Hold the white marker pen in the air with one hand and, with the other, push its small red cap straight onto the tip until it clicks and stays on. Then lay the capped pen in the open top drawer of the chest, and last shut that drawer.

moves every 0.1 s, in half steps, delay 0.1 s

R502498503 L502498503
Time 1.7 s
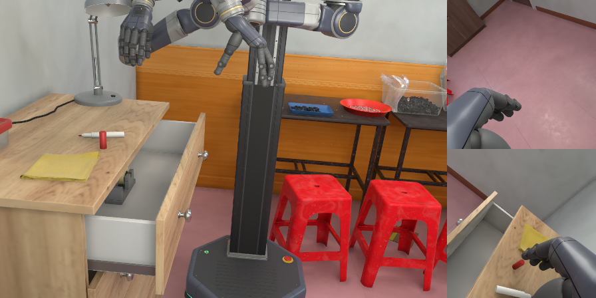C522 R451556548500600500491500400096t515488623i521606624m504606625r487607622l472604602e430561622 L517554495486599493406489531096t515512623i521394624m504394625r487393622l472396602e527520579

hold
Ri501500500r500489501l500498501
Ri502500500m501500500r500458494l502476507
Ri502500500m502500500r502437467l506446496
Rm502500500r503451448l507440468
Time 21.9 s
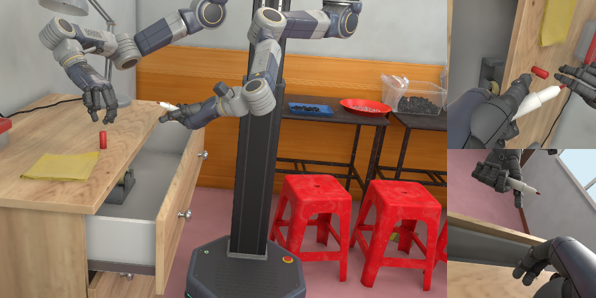C522 R430589505510599492581488443034t515522624i524571625m506571625r490540566l478539559e430558590 L475576513426478563544412520000t564404580i523454567m506455559r488455557l471454554e538531556

Li500500497
Lm500499498r500499498l499500499
Li500500497m499499498
R501498502 Lm499499498r500499498
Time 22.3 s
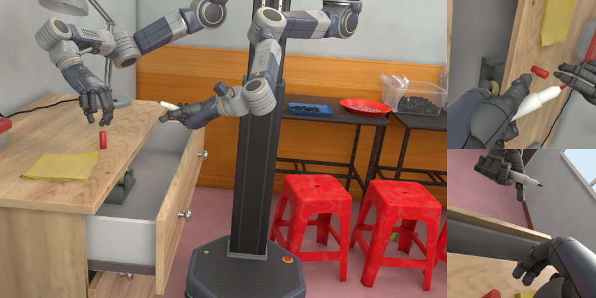C522 R429589505508599494582490443034t515522624i524571625m506571625r490540566l478539559e430557589 L475576513426478564544412520000t564404580i522455566m506455558r488456556l471454554e538531556

L501498502i500500497m500499498l500500499
L500500500m500499498r500499498
Lm500499498
Li500500497m500499498
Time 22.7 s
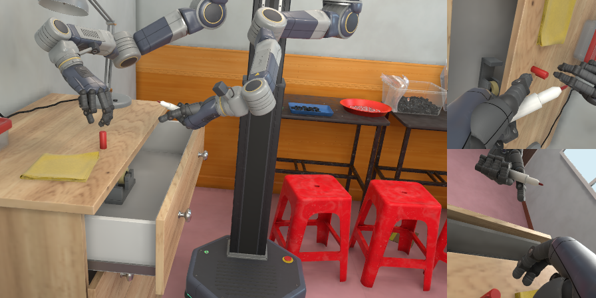C522 R429589505508599494582490443034t515522624i524571625m506571625r490540566l478539559e429557589 L475576513426478564544412520000t565404580i522456564m505456556r488456554l470455553e538531556

Lm500499498r500499498l500500499
Lm500499498
R504502507 Li500500497m500499498
R511510517 Lm500499498r500499498
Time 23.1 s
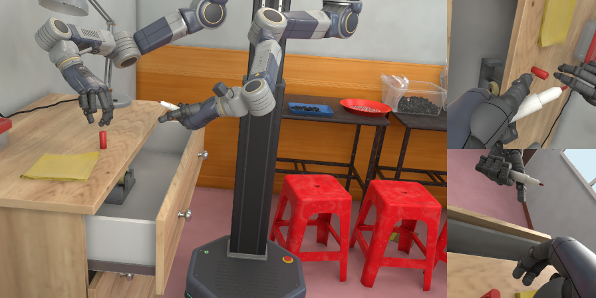C522 R429589505508599494582490443034t515522624i524571625m506571625r490540566l478539559e430557589 L475576513426478563544412520000t565404580i522456563m505456555r488457553l470455552e538531556

R512520521 Lm500499498l500500499
R510526518e503514515
R508528512e502510511 Li500499497
R504528507 Lr499499498
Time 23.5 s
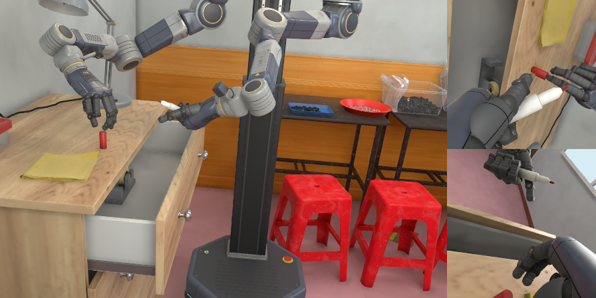C522 R431593508508599494582490443034t515522624i524571625m506571625r490540566l478539559e430561592 L475576513426478564544412520000t565404580i522457562m505457554r488457553l471456551e538531556

R503528501 Ll500500499
R503528501
R504520502 Lr500499498
R502508503
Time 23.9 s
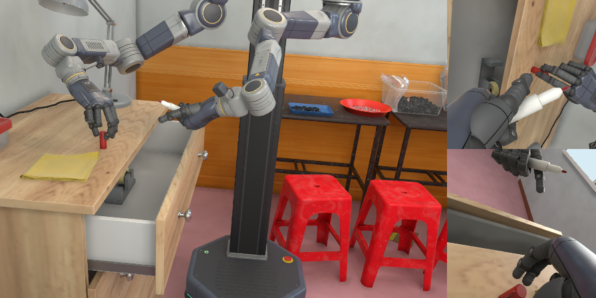C522 R431600508508599494582490443034t515522624i524571625m506571625r490540566l478539559e432563593 L475576513426478563544412520000t565404579i522457561m505457553r487457552l471456551e538532556

Li500499497
Ll500500499
Rt500503500i500497500m500498500
Rt500505500i500496500m500496500 Lr500499498
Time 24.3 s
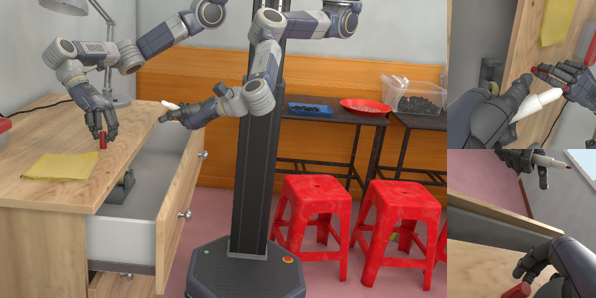C522 R431601508508599494582490443034t515522624i524571625m506571625r490540566l478539559e432564593 L475576513426478564544412520000t565404579i522457560m505457553r488458551l471456550e538531556

Ri500496500
Rt499505500i500496500m500496500
Rt499504500i500496500m500496500 Ll500500499
Rt500504500i500495500m500496500
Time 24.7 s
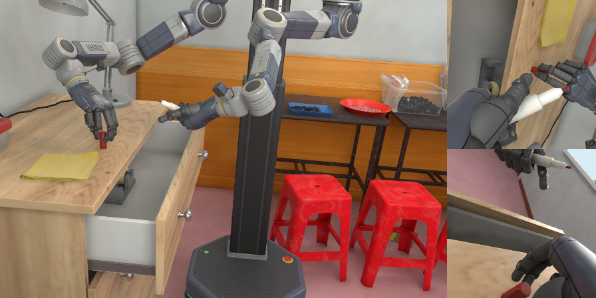C522 R431601508508599494582490443024t515527624i524566625m506567625r490540566l478539559e432564593 L475576513426478563544412520000t565404579i522457560m505457553r488458551l471456550e538531556

Rt500504500i500495500m500496500
Rt500504500i500495500m500496500
Rt500505500i500495500m500496500
Rt500505500i500495500m500496500
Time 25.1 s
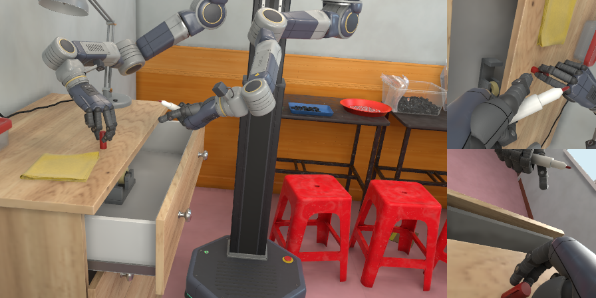C522 R431601508508599494582490443014t515532625i524560625m506562625r490540566l478539559e432564593 L475576513426478563544412520000t565404579i522457560m505457553r488458551l471457549e538532556

Rt500501500i500498500m501500500
Rt500507498i499498499m500498499
Rt501513495i499495497m500495497r500500497l501501498
Rt502517494i498493497m499492497
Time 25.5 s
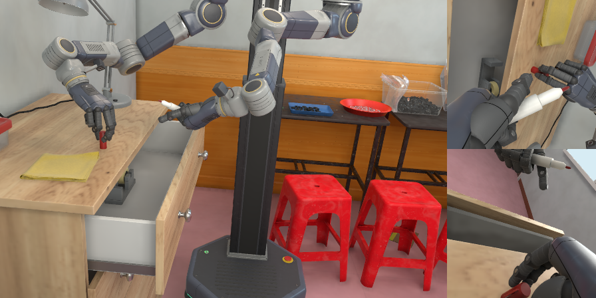C522 R431601508508599494582490443011t515533625i524558626m506561625r490540566l478539559e432564593 L475576513426478563544412520000t565404579i522457560m505457553r488458551l471457549e538532556

Rr500500497l501501497
Ri498492498m500492497r500500497
Rl500500498
Rt501514495i499491497r500500497l500500498
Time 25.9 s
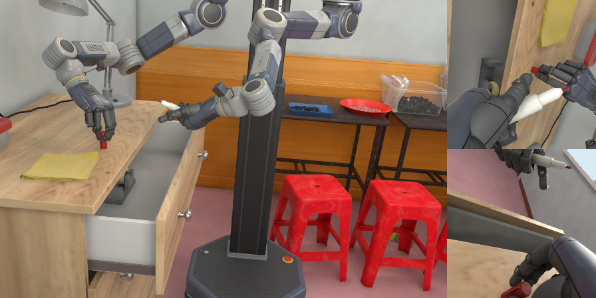C522 R431601508508599494582490443009t516535624i523559625m506560625r490540562l479540556e432564593 L475576513426478564544412520000t565404579i522457560m505457553r488458551l471457549e538532556

hold
R504496502t500515495r500501497l500501498
R504478502 L504496502498502501500
R501456502i498493497l500501498 L504494502494504502500
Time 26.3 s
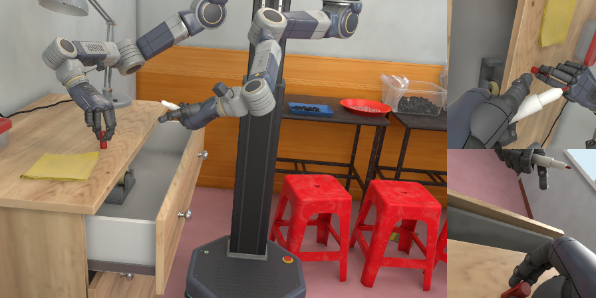C522 R431601508508599494582490443009t516535624i524558625m506560625r491540559l479540554e432564593 L475576513426478563544412520000t565404579i522457560m505457553r488458551l471457549e538532556

R503436501501502497500r499501498l500501498 L506492501491504504500
R508426497504504492500 L506490501491506504500
R513424491510508486500e486460476 L506488501489508505500
R517424486513512479500r500502499e488456467 L506488501487508506500
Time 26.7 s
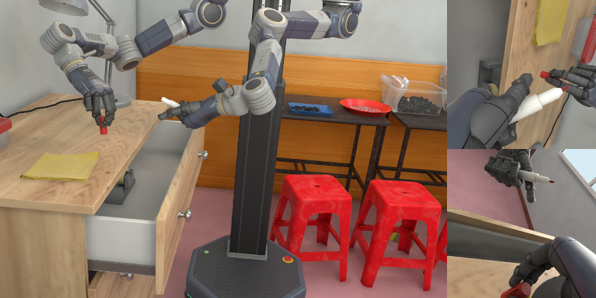C522 R431589508511599495580488442009t515535624i524558625m506560625r490541556l478542551e430560592 L476575512429480567546414523000t565404579i522457560m505457553r488458551l471457549e538531555

R519430482516514474500 L504488499487508506500
R519438482518514473500 L504488499487508506500
R522444483518514473500 L506488501486508507500
R522444483516514474500 L507488503487508506500
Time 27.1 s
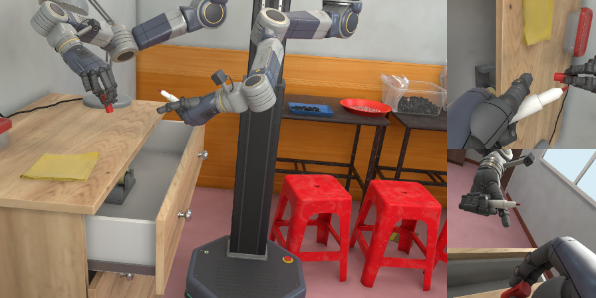C522 R435574504528596505572482433009t515535624i524558625m506560625r490543556l478542551e428552585 L476573512434483573552419528000t565404579i522457560m505457553r488458551l471457549e540531553

R520444484516516474500 L505488504489508505500
R520444484517516472500 L504490502489506505500
R522444483517514472500 L506492501491504504500
R525444483516514474500e504478478 L506494501494502502500
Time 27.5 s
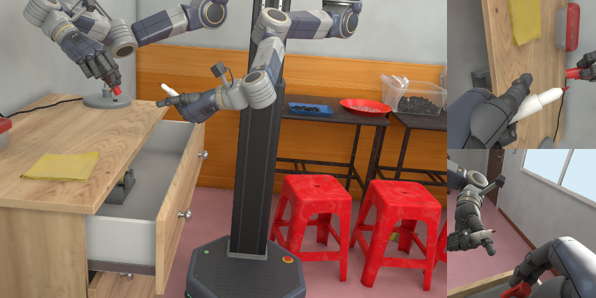C522 R440562500548587512559478422009t515535624i524558625m506560625r490543556l478542551e429547578 L477571512439487578557424532000t565404579i522457560m505457553r488458551l471457549e540531553

R532448483516516474500e503488483 L504496502497502502500
R543456481516516474500e506500484
R564474481514512478500e510518490 L502498503500500500500
R580494482510508483500e512532497
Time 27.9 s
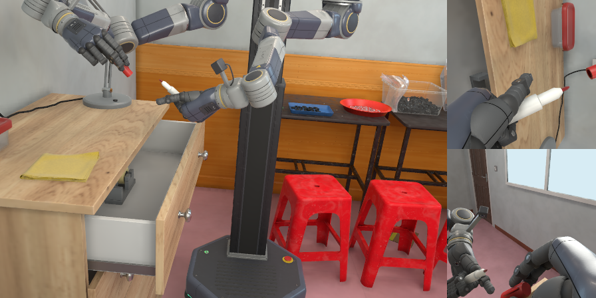C522 R447551495566573516545478414009t515535624i524558625m506560625r490543556l478542551e430545575 L477571512440489580559426533000t565404579i522457560m505457553r488458551l471457549e540531552

R570506489
R550510495501502497500
R526506499
R510502500
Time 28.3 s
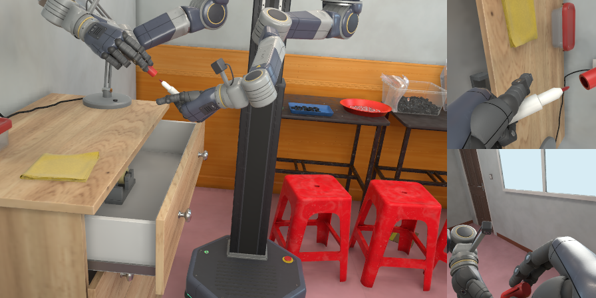C522 R461551492572567516540479411009t515535624i524558625m506560625r490543556l478542551e432551575 L477571512440489579558426533000t565404579i522457560m505457553r488458551l471457549e540531552

hold
hold
R502498503
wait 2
R502498506 L505498504
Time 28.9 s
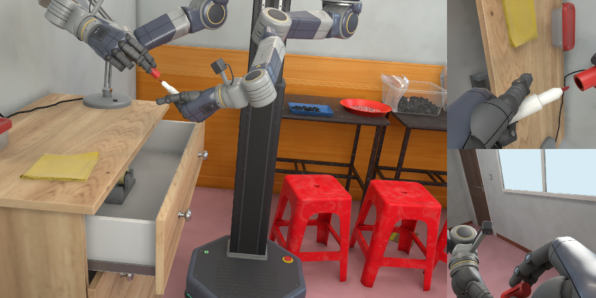C522 R462551492572567516540478411009t515535624i524558625m506560625r490543556l478542551e433552575 L477571512440489579558426533000t565404579i522457560m505457553r488458551l471457549e540531552

hold
hold
hold
R505506504502500499500
R506512505502498496500
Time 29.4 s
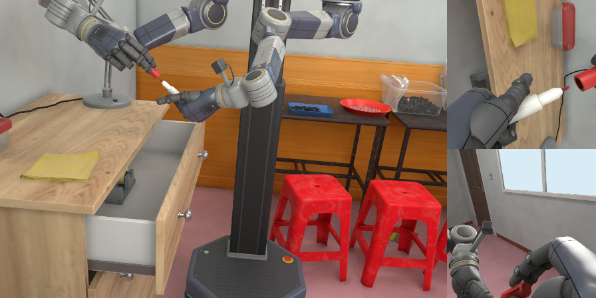C522 R462551492572567516540478411009t515535624i524558625m506560625r490543556l478542551e432552575 L477571512440489579558426533000t565404579i522457560m505457553r488458551l471457549e540531553

R509512506502498496500
R511508505
R508504504
R505500504
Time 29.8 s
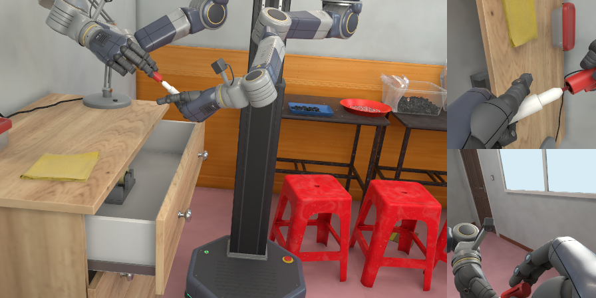C522 R463554493574565518540479411009t515535624i524558625m506560625r490543556l478542551e433554576 L477571512440489579558426533000t565404579i522457560m505457553r488458551l471457549e540531552

hold
hold
R509504506t501517494i499492498m499491496
R513508508t502522491i498490496m499489494
R516510509498502501500i498489496m499488494
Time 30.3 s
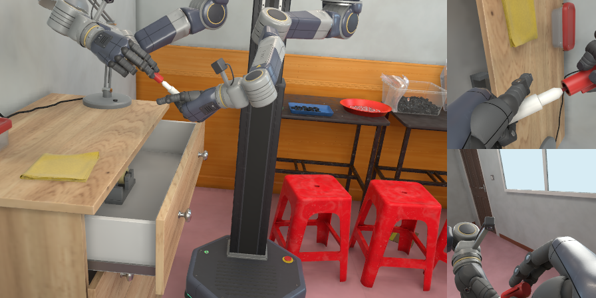C522 R464554493574565518540479411009t515535624i524558625m506560625r490543556l478542551e433555576 L477571512440489579558426533000t565404579i522457560m505457553r488458551l471457549e540531552

R516510509500504500500t502523491
R510506508509510503500
R508502504517516508500
R507502503520520508500
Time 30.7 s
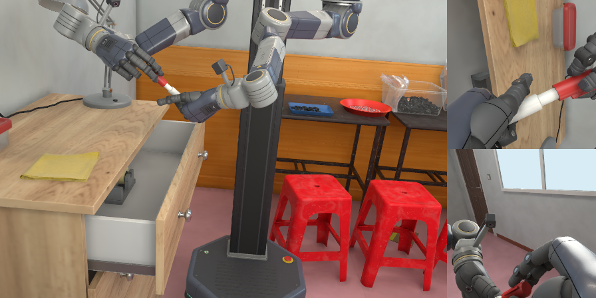C522 R466556494574565516537481409008t516535624i524558625m505559624r490543556l478542551e433558579 L478571512440489579558426533000t565404579i522457560m505457553r488458551l471457549e540531552

R507502503523520509500
R508500504523520509500e487480509
R508500504523522509500e485478510 Lr500499498
R507502503523522509500
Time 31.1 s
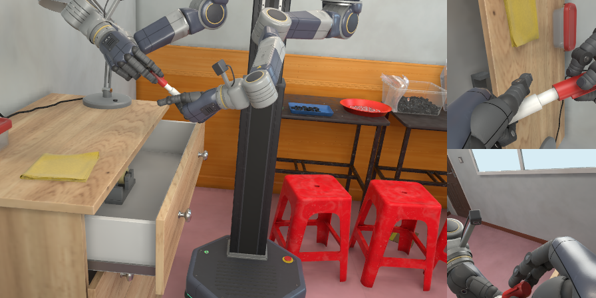C522 R466557494573567516525496403008t515535624i524557625m505559624r490543556l478542551e431556582 L478571512440488579558425533000t565404579i522457560m505457553r488458551l471457549e540531552

R507502503523520509500
R507500503523520509500 Li500499498
R507500503523520509500
R507502503513512505500
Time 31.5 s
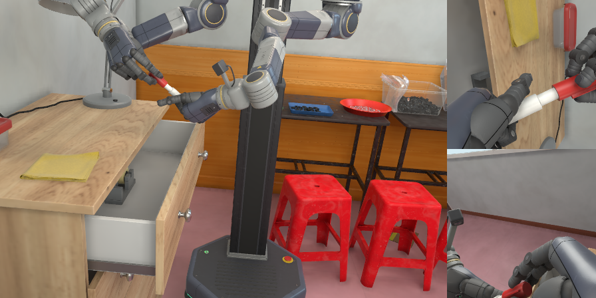C522 R467557494571569516507515401007t514535624i524556625m505560624r490543556l478542551e429551583 L478571512440488579558425533000t565404579i522457560m506457553r488458550l471457549e540531552

hold
R505502504
hold
hold
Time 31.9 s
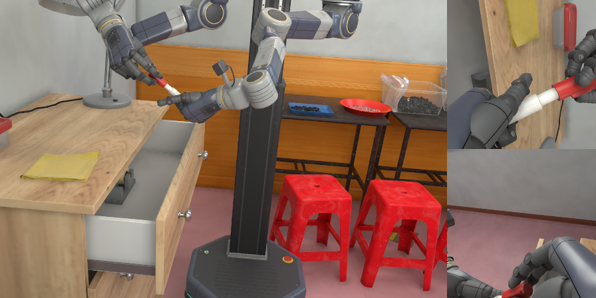C522 R467557494570569516501521402007t513536624i524556625m505560625r490543556l478542551e428549583 L478571512440488579558425533000t565404579i522458559m506457553r488458550l471457549e540531552

R508502504497494499500
R509504503494488499500
R509504503491482497500
R509504503488480496500
R509506503489482498500
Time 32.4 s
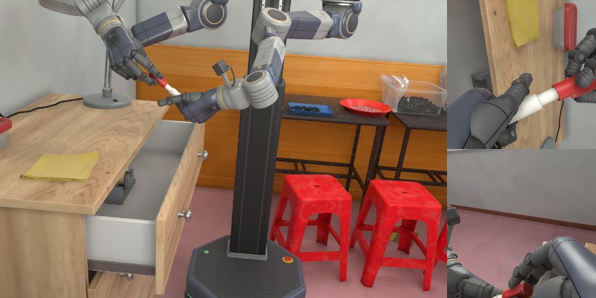C522 R467557494570569518509516402007t514535624i524556625m505560625r490543556l478542551e429551582 L478571512440488579558425533000t565404579i522458559m505457553r488458550l471457549e540531553

R511504505492486498500
R511504505494490499500
hold
hold
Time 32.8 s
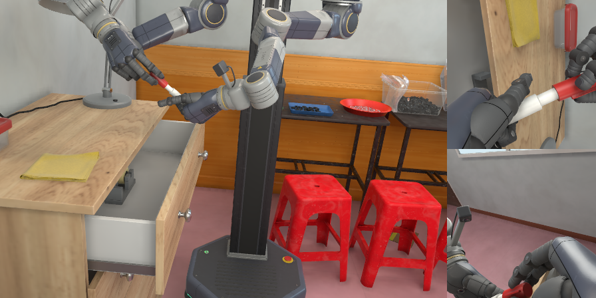C522 R467557494569569519518509402007t514535624i524556625m505559624r490543556l478542551e430552581 L478572512439488579558425533000t565404579i522458559m505457553r488458550l471457549e540531553

R509504503502494499500
R510504500503488498500
R510506500504482495500
R510506500504480495500
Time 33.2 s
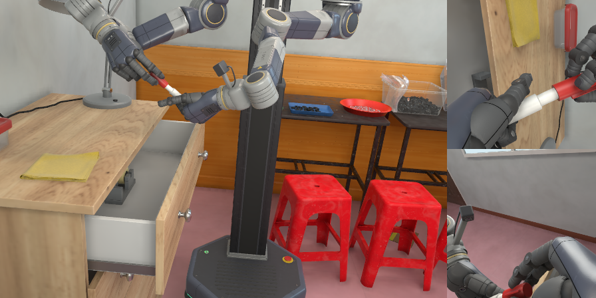C522 R467557494569569521521509403007t514535624i524556625m505559624r490543556l478542551e430551579 L478572512439488579557425533000t565404579i522458559m505457553r488458550l471457549e540531553

R510506500504482495500 Li500499497
R510504500502486496500e508486476
R509504503502490499500
hold
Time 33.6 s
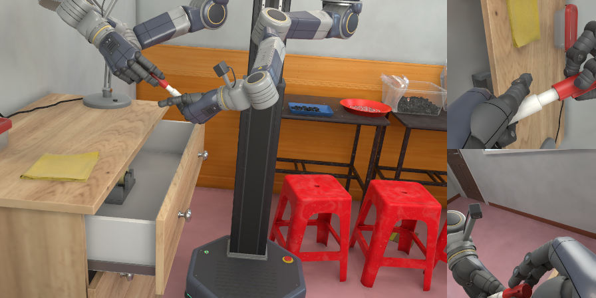C522 R467557493569565531534510406008t515535624i524556625m505559624r490543556l478542551e432549573 L478572512439488578557425533000t565404579i522458559m505457553r488458550l471457549e540531553

hold
hold
R511504505497494499500
R511504505492488498500
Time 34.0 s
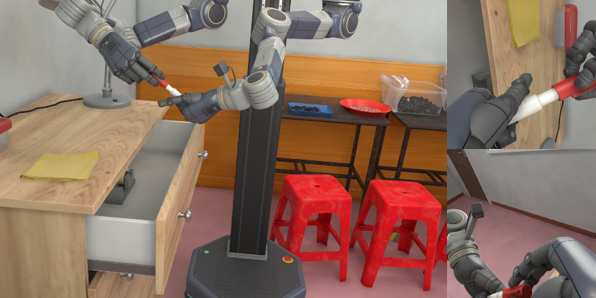C522 R467557493568565533535510407008t515535624i524556625m505559624r490543556l478542551e432548573 L478572512439488578557425533000t565404579i522458559m505457553r488458550l471457549e540531553

R512504504489482498500t503524491i497490496m501490496
R512504504486480497500
R511504505488480496500
R511504505492484498500
